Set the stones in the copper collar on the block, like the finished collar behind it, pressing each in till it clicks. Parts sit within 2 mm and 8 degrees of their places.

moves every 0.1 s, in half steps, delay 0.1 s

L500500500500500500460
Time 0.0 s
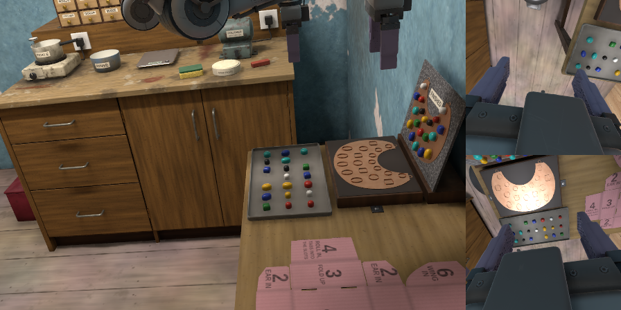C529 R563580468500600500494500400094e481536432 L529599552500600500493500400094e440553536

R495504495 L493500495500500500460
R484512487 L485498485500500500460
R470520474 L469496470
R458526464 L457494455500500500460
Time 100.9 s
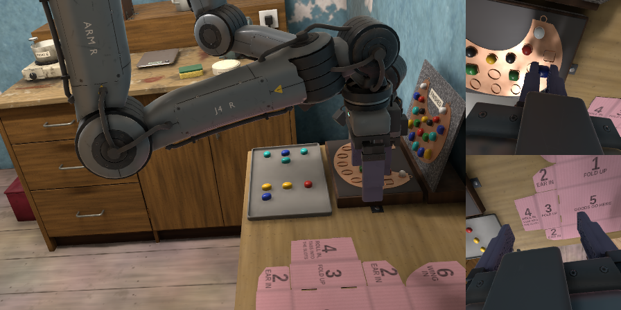C529 R541607407500600500494500400094e453567390 L565641464499600500493500400015e487565507

L511506494
hold
hold
hold
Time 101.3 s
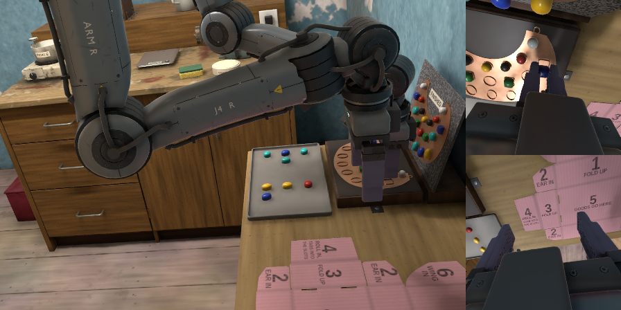C529 R541607407500600500494500400094e453567390 L567642462500600500493500400015e490564505

hold
hold
L500506500
L500514500
L500516500
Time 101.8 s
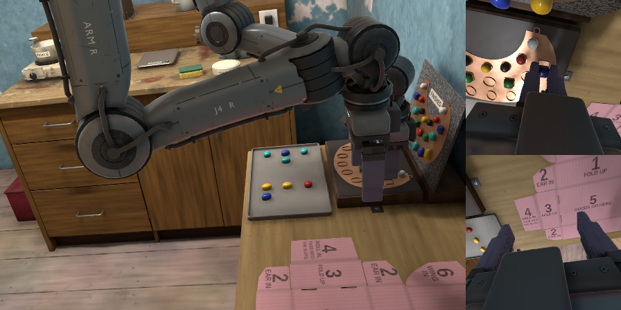C529 R541607407500600500494500400094e453567390 L567643462500600500493500400015e491564505

L500514500
L500510500
L498506500498498500510
L500504500498498500505
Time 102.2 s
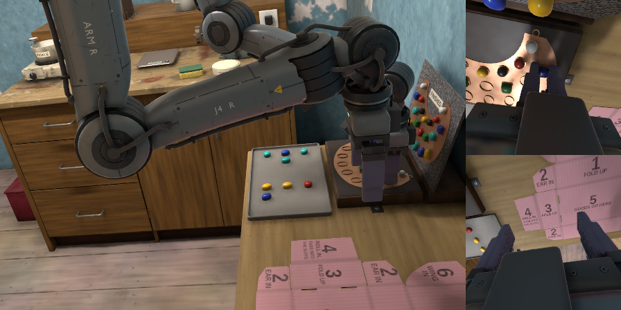C529 R541607407500600500494500400094e453567390 L567645462500600500493500400015e491564504

L500502500500500500500
hold
hold
hold
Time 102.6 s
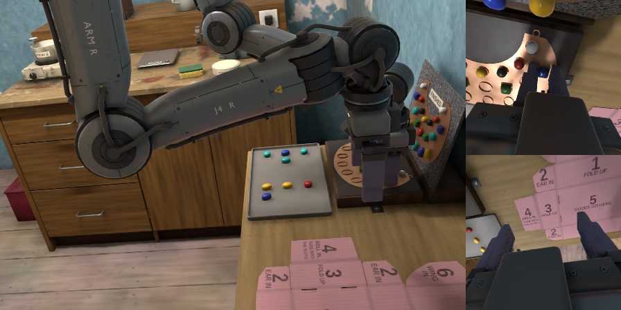C529 R541608407500600500494500400094e453567390 L567646462500600500493500400020e491564504

L500498500
L500492500
L500486500
L500486500
L500490500
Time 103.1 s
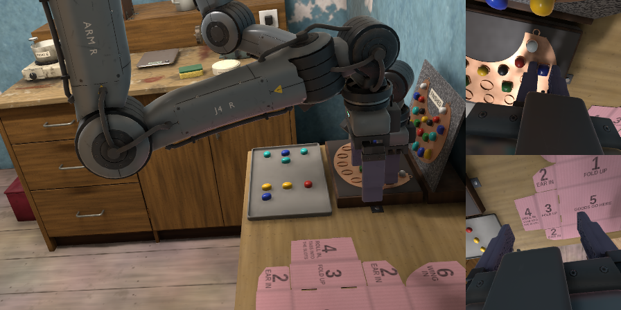C529 R541607407500600500494500400094e453567390 L567644462500600500493500400020e490564505

L500494500
L500498500
hold
L500500500500500500480
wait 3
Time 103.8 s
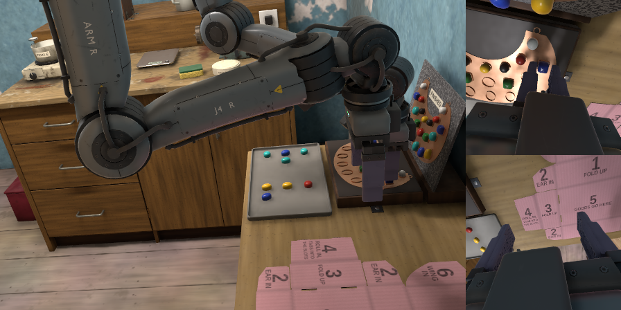C529 R541607407500600500494500400094e453567390 L567643462500600500493500400020e490564505

hold
hold
hold
L500506500
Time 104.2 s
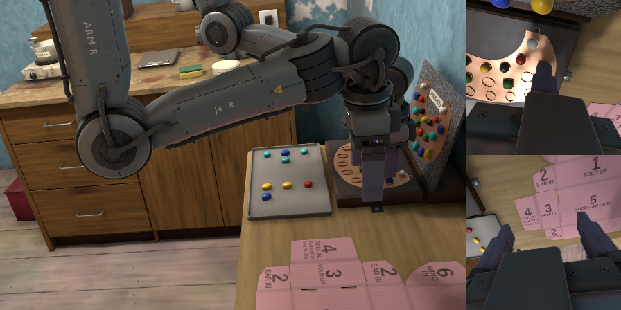C529 R541607407500600500494500400094e453567390 L567643462500600500493500400000e490564505

L500512500
L498516502
L493524503
L491532504
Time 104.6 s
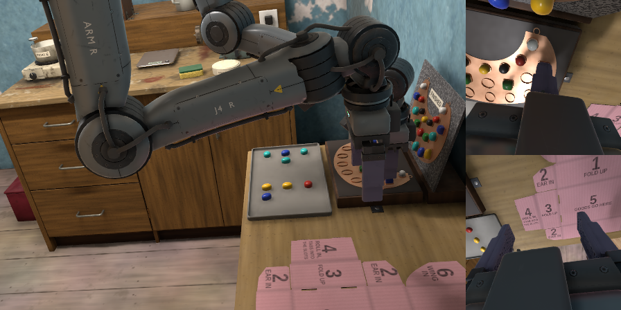C529 R541607407500600500494500400094e453567390 L567643462500600500493500400000e490564505

L489538506
L489538506
hold
hold
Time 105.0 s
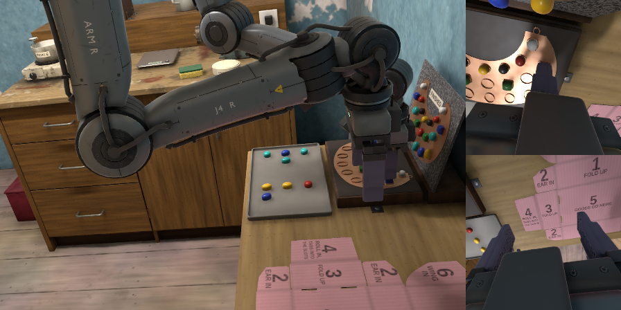C529 R541608407500600500494500400094e453567390 L567644462500600499493499400000e490564505

L495516503
L497496504502500500527
L492488513500498500500
L485484526500494500500
L470490543500492500500
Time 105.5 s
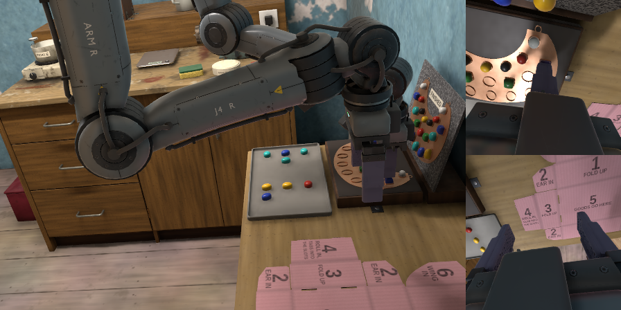C529 R541607407500600500494500400094e453568390 L565642464500600500495500400000e487565507

L459494556500490500500
L449498568500490500500
L446500573500490500500
L443502577500488500500
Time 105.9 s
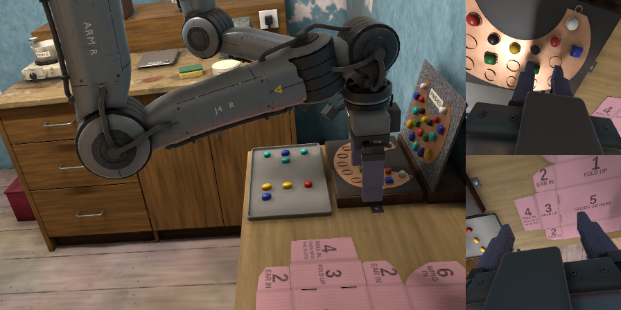C529 R541607407500600500494500400094e453567390 L558641475500600500501500400027e477567513

L445504575500488500500
L445506577502488500500
L445506575502488500500
L445508575500488500500
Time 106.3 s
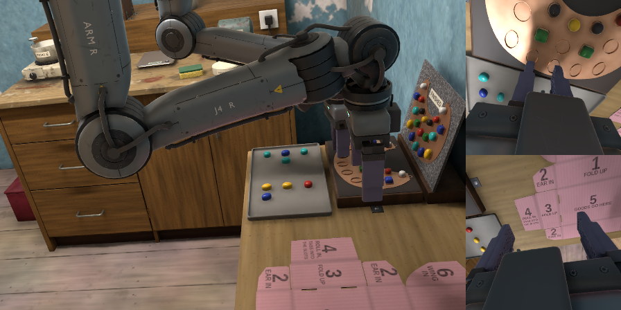C529 R541607407500600500494500400094e453567390 L545641492500600500510500401027e461567519

L445512575500488500500
L449514568500490500500
L457514557500490500500
L468516543500492500500
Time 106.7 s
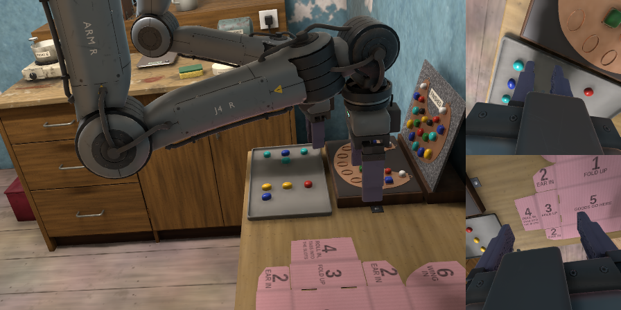C529 R541607407500600500494500400094e453567390 L533643509500600500519500402027e447565520

L478518532502494500500
L487516518502496500500
L494510509
hold
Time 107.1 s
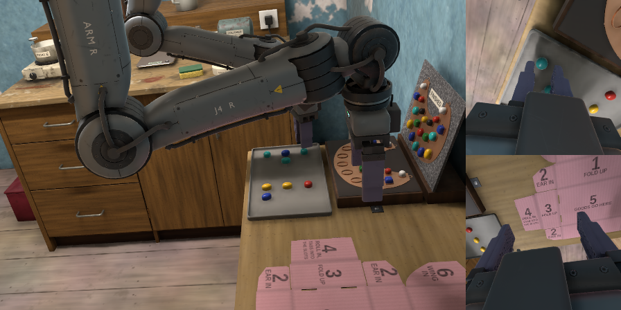C529 R541607407500600500494500400094e453567390 L528647516500600500523500403027e442563519

hold
hold
L502510500
L502518500
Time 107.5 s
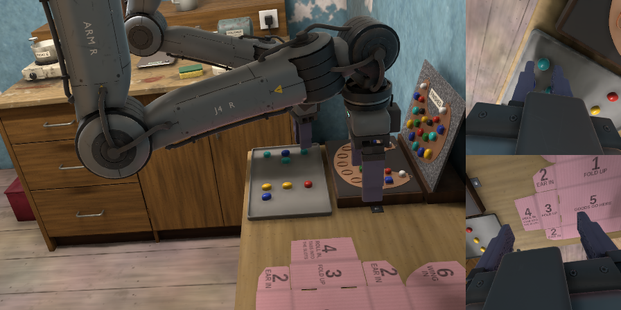C529 R541607407500600500494500400094e453567390 L528648516500600500524500403027e442563519

L500520500
L498520500
L500514500
L500508500
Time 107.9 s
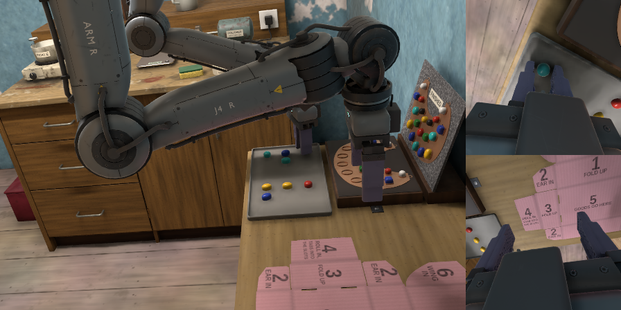C529 R541607407500600500494500400094e453567390 L528652516500600500524500403027e443564519

L500504500
hold
hold
L500500500500500500473
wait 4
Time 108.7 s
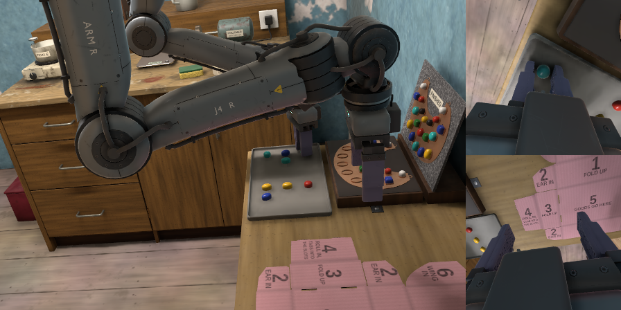C529 R541607407500600500494500400094e453567390 L528653516500600500524500403027e444564519

hold
hold
hold
L500498500
L500488500
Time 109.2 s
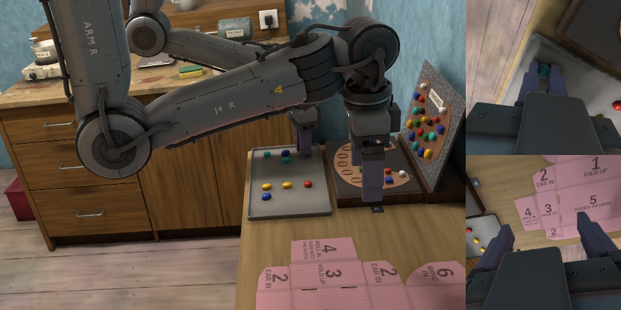C529 R541607407500600500494500400094e453567390 L528653516500600500524500403018e444564519

L502478498
L513466494
L531458487
L555460476
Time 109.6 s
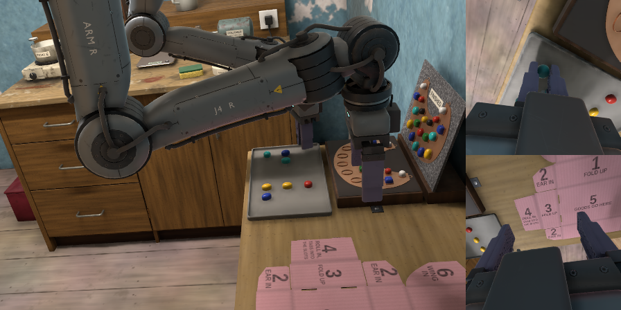C529 R541608407500600500494500400094e453567390 L530647515500600500524500403018e443564519

L575468467
L586478463
L588486463
L579494468
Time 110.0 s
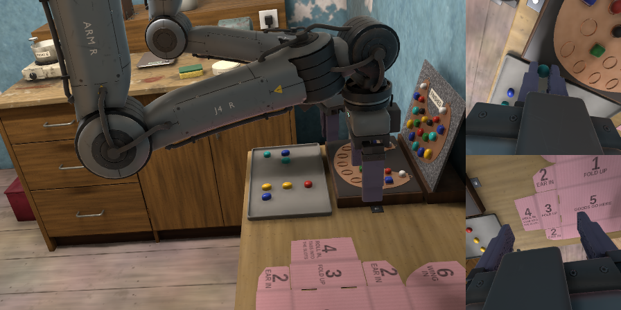C529 R541607407500600500494500400094e453567390 L549640507500600500524500403018e461567518

L569500470
L553504475
L540504483
L522506490
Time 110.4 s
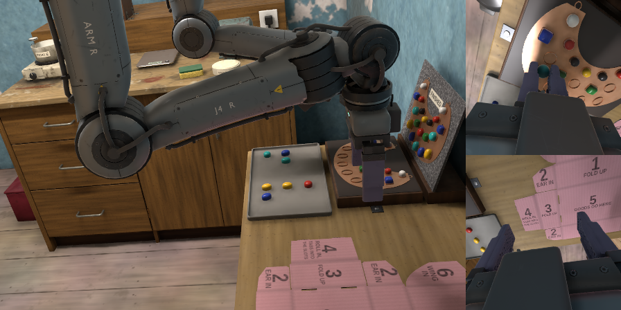C529 R541607407500600500494500400094e453567390 L561641502500600500524500403018e474568516

L511506494
hold
hold
hold
L500508500
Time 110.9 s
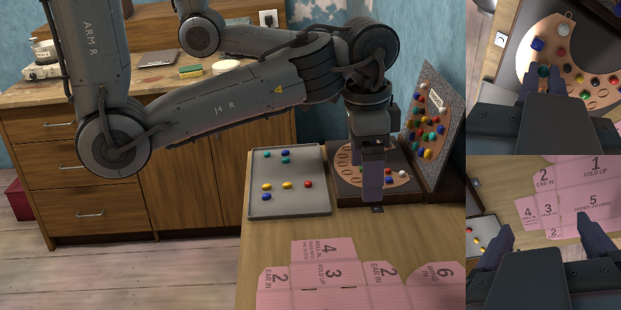C529 R541607407500600500494500400094e453567390 L563642501500600500524500403018e475567516

L500514500
L500516500
L500514500
L500510500
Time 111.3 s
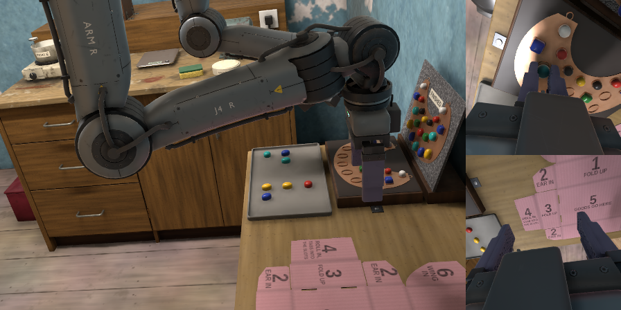C529 R541607407500600500494500400094e453567390 L563644501500600500524500403018e476567516

L500506500498500500510
L500504500500500500506
L500502500500500500500
hold
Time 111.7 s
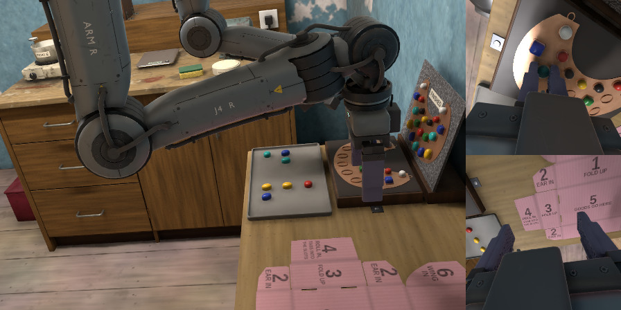C529 R541607407500600500494500400094e453567390 L563646501500600500524500403018e476567515

L500498500
L500492500
L500486500
L500486500
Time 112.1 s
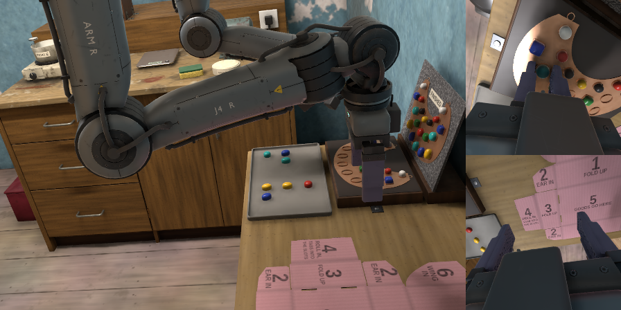C529 R541607407500600500494500400094e453567390 L563645501500600500524500403024e476567515

L500490500
L500494500
L500498500
hold
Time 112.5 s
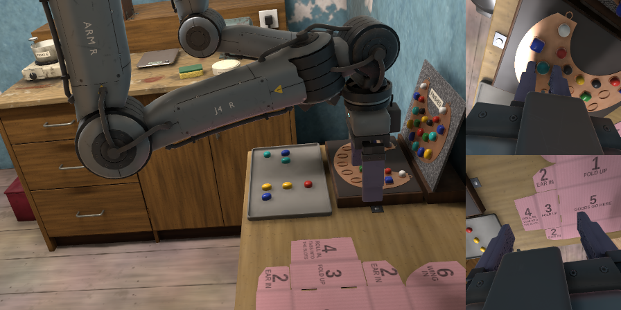C529 R541607407500600500494500400094e453567390 L563643501500600500524500403024e475567515

L500500500500500500477
hold
hold
hold
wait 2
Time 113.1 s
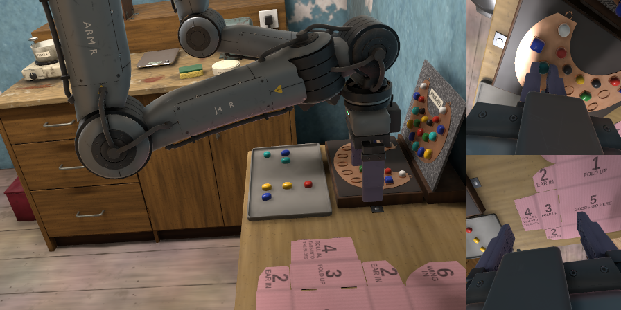C529 R541607407500600500494500400094e453567390 L563643501500600500524500403007e475567515

hold
hold
L500502500
L500506500
L498512500
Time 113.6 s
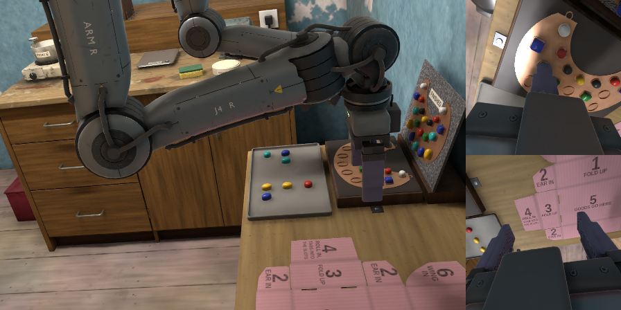C529 R541607407500600500494500400094e453567390 L563643501500600500524500403000e475567515

L496516501
L492526501
L489532502
L487538502
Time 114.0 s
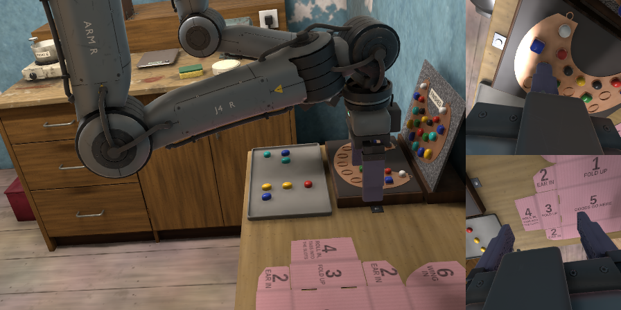C529 R541607407500600500494500400094e453567390 L563644501501600500524499403000e475567515

L487540502
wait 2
L494516501
L496496497502500502527
L487488492500504502500
